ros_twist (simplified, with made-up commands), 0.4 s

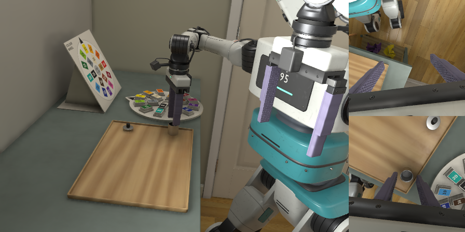R 301 -308 67, 0 0 -100, -14 -99 0, 52. L 319 222 285, 0 0 -100, 0 100 0, 128. Base. Camera 760 633 551, -40 -82 -41, -91 40 8

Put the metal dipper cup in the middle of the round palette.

right_twist: {linear: {x: -0.004, y: 0.001, z: -0.062}, angular: {x: 0.00, y: 0.00, z: 0.00}}
right_gripper: {position: 0.052}
left_twist: {linear: {x: 0.000, y: 0.000, z: 0.000}, angular: {x: 0.00, y: 0.00, z: 0.00}}
left_gripper: {position: 0.128}
cmd_vel: {linear: {x: 0.000, y: 0.000}, angular: {z: 0.000}}
